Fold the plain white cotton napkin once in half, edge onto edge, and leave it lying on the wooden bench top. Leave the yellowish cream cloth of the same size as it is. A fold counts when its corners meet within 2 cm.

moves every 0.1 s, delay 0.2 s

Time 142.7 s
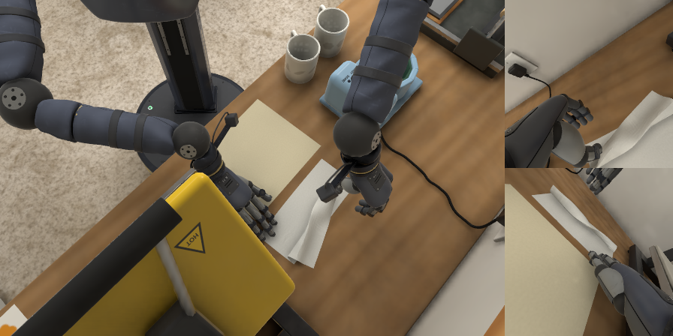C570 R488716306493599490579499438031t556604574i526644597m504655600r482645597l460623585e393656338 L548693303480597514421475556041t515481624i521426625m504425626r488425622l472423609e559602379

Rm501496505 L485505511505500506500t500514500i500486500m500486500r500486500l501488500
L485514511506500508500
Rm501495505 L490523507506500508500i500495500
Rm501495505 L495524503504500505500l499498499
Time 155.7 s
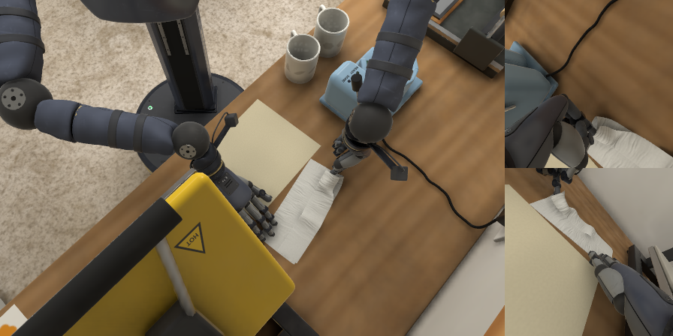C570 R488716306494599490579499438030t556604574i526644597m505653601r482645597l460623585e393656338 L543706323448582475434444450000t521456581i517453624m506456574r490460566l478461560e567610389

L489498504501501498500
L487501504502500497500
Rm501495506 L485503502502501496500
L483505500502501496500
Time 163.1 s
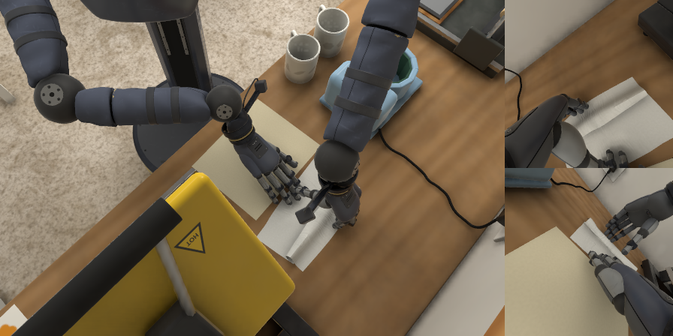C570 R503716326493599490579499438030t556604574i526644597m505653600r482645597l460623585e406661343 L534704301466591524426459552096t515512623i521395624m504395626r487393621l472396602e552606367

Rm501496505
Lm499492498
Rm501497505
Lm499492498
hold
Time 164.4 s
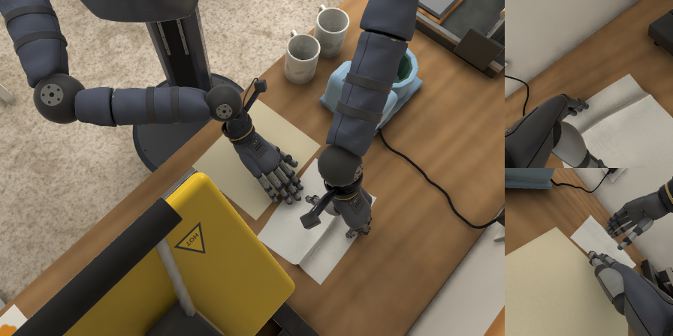C570 R503716326494599490579499438030t556604574i526644597m504654601r482645597l460623585e406661343 L541705295475595517422470555096t515512623i521395624m504390625r487393621l472396602e551606365

R500502499 L508505495499500498500m501500500
R503502497 L507505495499500498500m501499500
R505502495m500495506 L508504495499500498500
R507502494 L508504495498500498500m500496500
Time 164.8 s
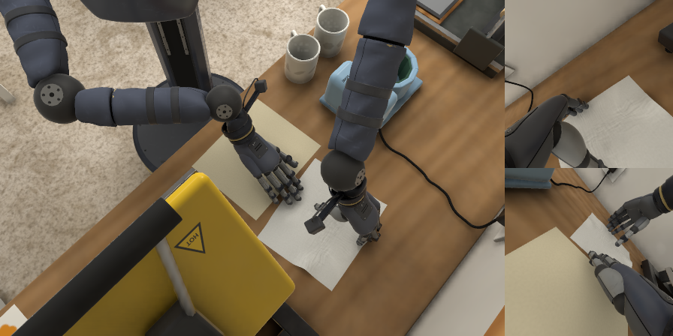C570 R503716326494599490579499438030t556604574i526644597m505654601r482645597l460623585e406661343 L545706292481597513420477556096t515512623i521395624m504394625r487393621l472396602e550606364

R506502495 L508504495498500498500
R503502497 L505504497
Rm501494506 Lm500495500
Lm499494499
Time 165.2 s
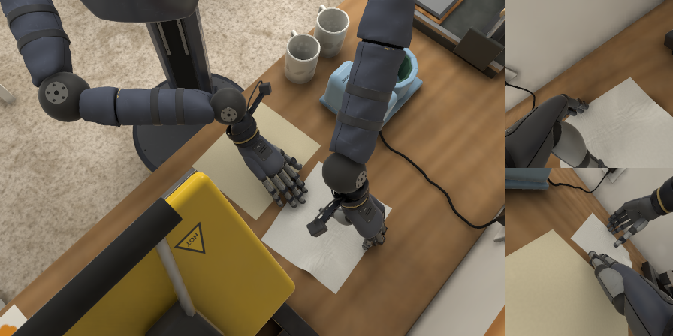C570 R506716324494599490579499438030t556604574i526644597m504654601r482645597l460623585e409660344 L548707290485598510420481557096t515512623i521395624m504395626r487393621l472396602e549607363

Lm499493499
hold
Lm500492499
hold
Lm500491499
hold
Lm500491498
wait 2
Lm500492499
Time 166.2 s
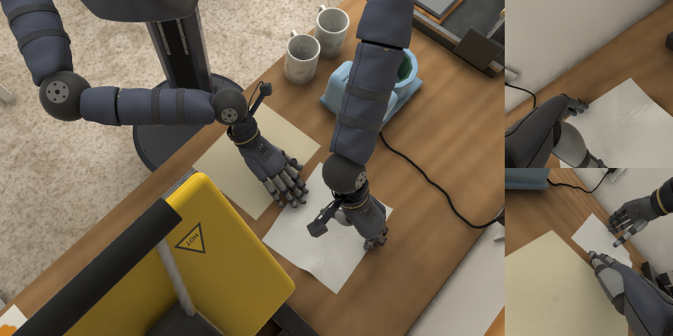C570 R506716324494599490579499438030t556604574i526644597m504654602r482645597l460623585e409660344 L548707290485598510420482557096t515512623i521395624m504394626r487393621l472396602e549607363

Rm500494506
hold
Lm500494499
Rm500494506
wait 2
Lm499495499
hold
Rm501495507
hold
Lm500495499
Rm501494506 Lm500496499
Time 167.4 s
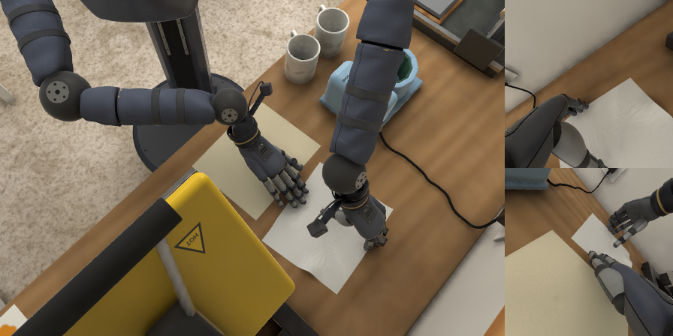C570 R506716324494599490579499438030t556604574i526644597m504654602r482645597l460623585e409660344 L548707290485598510420482557096t515512623i521395624m504392625r487393621l472396602e549607363

R500503499m501495505
Rm501495505 Lm500497499
Rm501494506 Lm500497500
Rm501494505
Rm501495504 Lm500497500
Rm501498500
Rm501495502 Lm500498500
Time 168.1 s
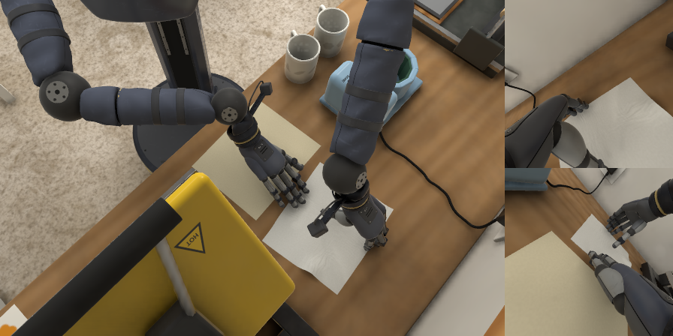C570 R506716324494599489579498439029t556604574i526644597m504651605r482645597l460623585e409660344 L548707290485598510420482557096t515512623i521395624m504393625r487393621l472396602e549607363

Rm501498499
Rm501498500
Rm501497503
hold
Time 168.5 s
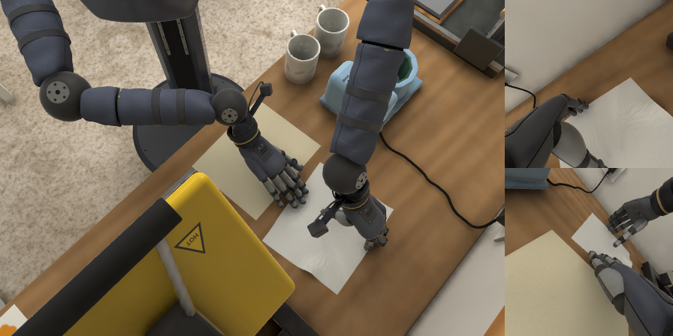C570 R506716324493599490579499438029t556604574i526644597m505653601r482645597l460623585e409660344 L549707290485598510420482557096t515512623i521395624m504393625r487393621l472396602e549607363

hold
Rm501496505
Rm501495506 Lm499498500
Rm501495507
hold
Rm501496505
Rm500497504 Lm500499501
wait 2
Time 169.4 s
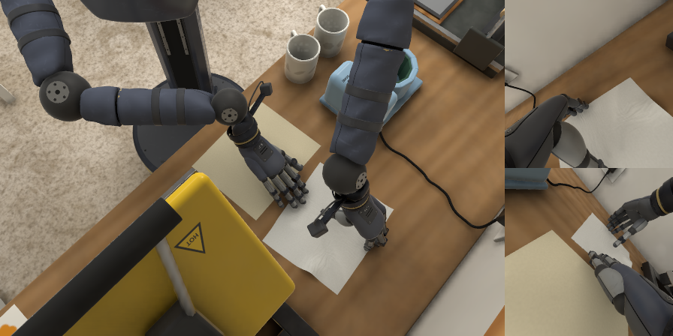C570 R506716324494599490579499438030t556604574i526644597m504653602r482645597l460623585e409660344 L548707290485598510420482557096t515512623i521395624m504393625r487393621l472396602e549607363

Lm500499500
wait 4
Rm501497504
R500501499 L501502500t500491502i500507501m500504500r500505500l500503502
R500495499 L502496500t500483502i500515501m500512500r500513500l501509505
R500489499m501497503 L503489500t500484501i500514501m500512500r500513500
R500484500 L505482503499500499500t500489500i500511500m500511500r500512500l501509504
R500482501m500502497 L508480508498500497500t500492500i500504500m500512500r500511500l500509503
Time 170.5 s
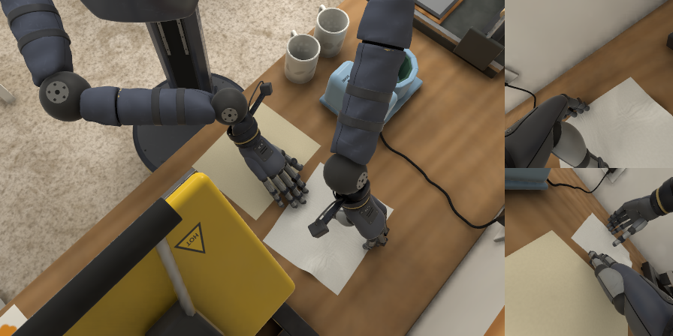C570 R506715324493599490579499438029t556604574i526644597m505653603r482645597l460623585e409660344 L549706290485598510420482557088t515504625i521403626m504398626r487400621l472399604e549607363

R499486501m499503497 L514485514497500496500t500495500i500503500m500511500r500505500l500509502
R499492498 L519492516497500496500i500504500m500505500r500505500l500505501
R498498485 L521498517497500496500m500503500r500502500l500502500
R496501473m500501498 L521501516498500496500t500498500i500499500m500501500
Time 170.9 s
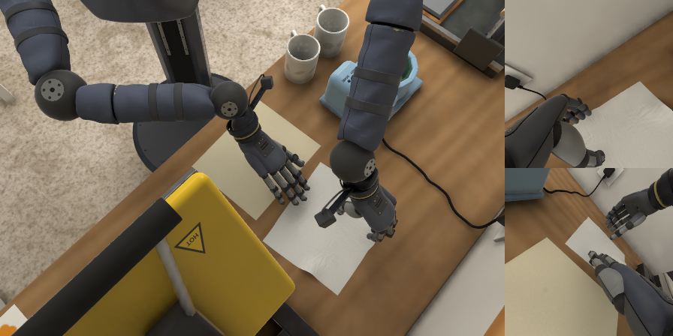C570 R506709324493599491579500438029t556604574i526644597m505653603r482645597l460623585e409656342 L553699293489599508419486557063t515491625i521413626m504414626r487414621l473412609e552602369

R493502467m500502498e497501499 L521503516498500496500t500493500i500501500m500503500
R493502467m500501499 L520503517497500496500t500499500m500501500
R493502467m500499501 L520504517497500496500t500502500
R493501467m500499501 L519504515497500496500m500499500
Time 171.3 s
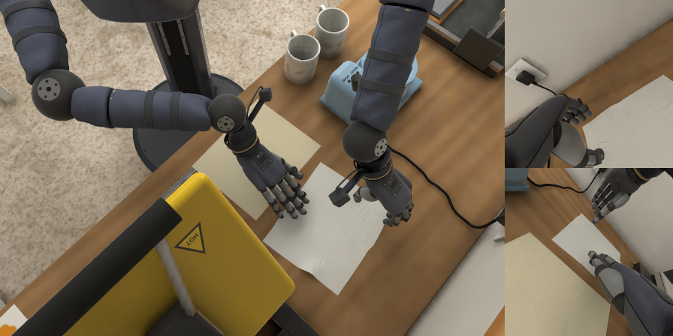C570 R504709315492599491579501438030t556604574i526644597m504654601r482645597l460623585e408655342 L562699300494600504419493558057t515488625i521415626m504417626r488416621l473414609e558602377

R494502467 L512503509
R494503469m500499500 L504501503
R496509481m500499500
R498515494
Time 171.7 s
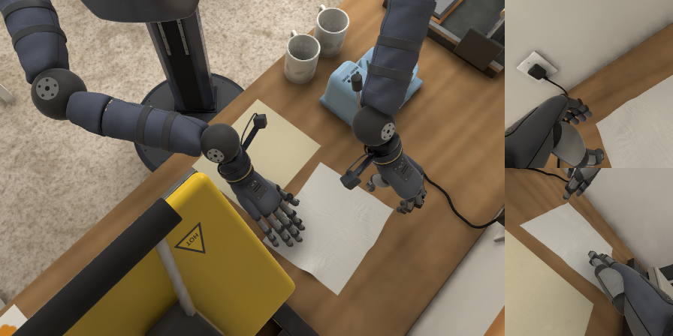C570 R502710300492599491579501438030t556604574i526644597m504654601r482645597l460623585e409654342 L570701306499600500418500558058t515489625i521417626m504417626r488416621l473414609e562603383

R500516501
R500513501
R500507500
hold
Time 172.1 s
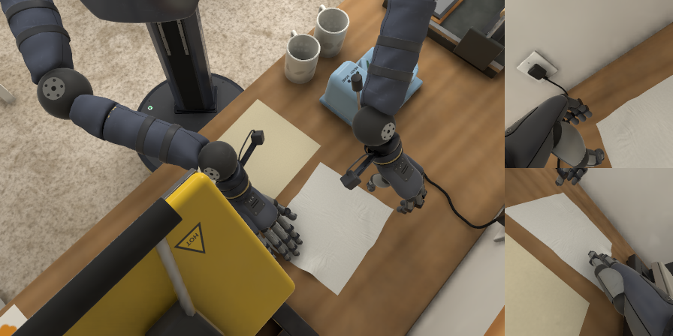C570 R501715295492599491579501438030t556604574i526644597m504653602r482645597l460623585e411656343 L570701306500600500418500558058t515489625i521417626m504417626r488416621l473414609e562603383

R499502500m501499503
hold
Rm500497504
Rm500498503
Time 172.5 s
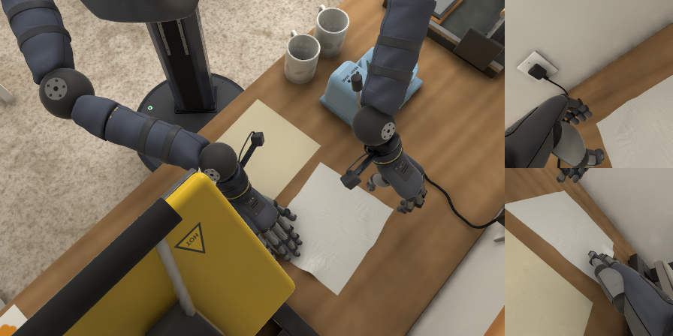C570 R501716295493599490579500438031t556604574i526644597m504655599r482645597l460623585e411657343 L570701306500600500418500558058t515489625i521417626m504417626r488416621l473414609e562603383

hold
Rm501496504 L498507497500501500500
Rm501495505 L497516492500502500500
L497520492
Rm501495506 L499519496
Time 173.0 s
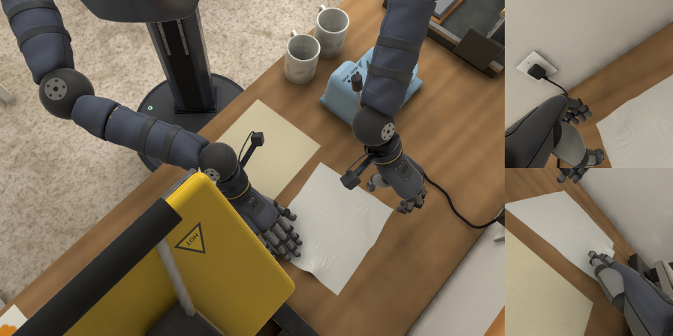C570 R501716295493599490579499438031t556604574i526644597m504656600r482645597l460623585e411657343 L569702305500600500419500558058t515489625i521417626m504417626r488416621l473414609e562604382

L500514499
Rm501495506 L500510500
Rm501494506 L500506500
hold
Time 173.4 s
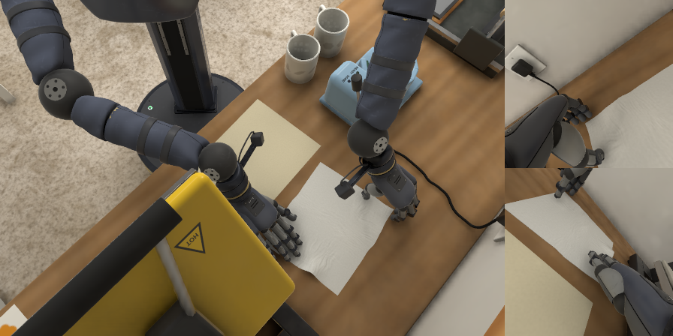C570 R501716295493599490579499438030t556604574i526644597m504655600r482645597l460623585e411657343 L569709303500600500419499559058t515489625i521417626m504417625r488416621l473414609e560607377

hold
hold
L499506502t501495500i500505500m500505500r500505500l500505500e498500497
L498506502500500499500
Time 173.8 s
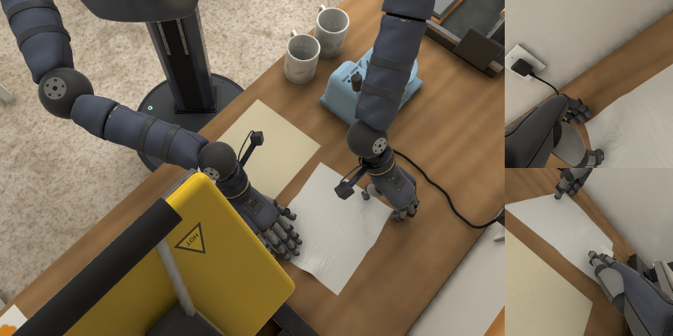C570 R501716295494599490579499438030t556604574i526644597m504653601r482645597l460623585e411657343 L569710303500600500419500559058t514489625i521417626m504417625r488416621l473414609e560608377

L497506503r500505500l500504500
Rm500495506 L498506503t501496500i500505500m500505500r500505500l500504500
L499506503t502496500i500505500m500505500r500505500l500505500
L498506503i500506500m500505500r500505500
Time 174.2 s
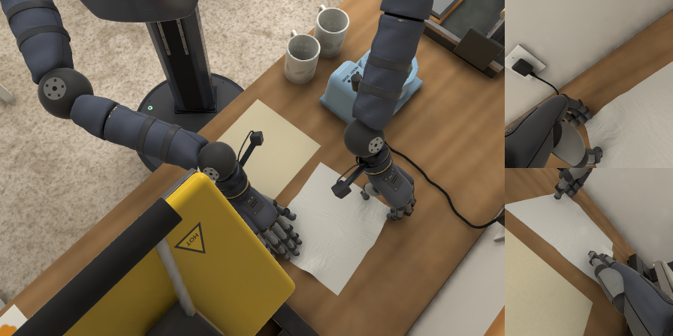C570 R501716295494599490579499438030t556604574i526644597m505653601r482645597l460623585e411657343 L568710304500600499419501559049t513485624i521421626m504422625r488421621l473420609e560607377

L498506503t501496500i500506500m500505500r500505500l500505500
L498506503t501496500i500506499m500505500r500505500l500505500
L497506503i500507499m500505500r500505500l500505500
L498506503t501497501i500506500m500505500r500505500l500505500
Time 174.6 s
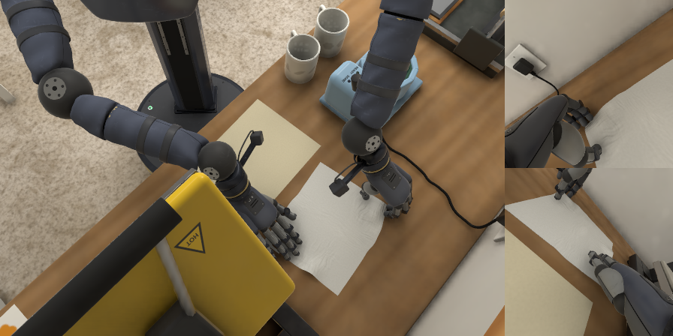C570 R501716295494599490579499438030t556604574i526644597m504653602r482645597l460623585e411657343 L567710304501600499419501559040t514481624i521425626m504428625r488428621l472426609e560607377

Rm501496505 L498506503t501497501i500504500m500505500r500505500l500505500
L498506503i500504500m500505500r500505500l500505500
L498506503t501497500i500505500m500505500r500505500l500505500
L498506503t501497500i500505500m500505500r500505500l500505500
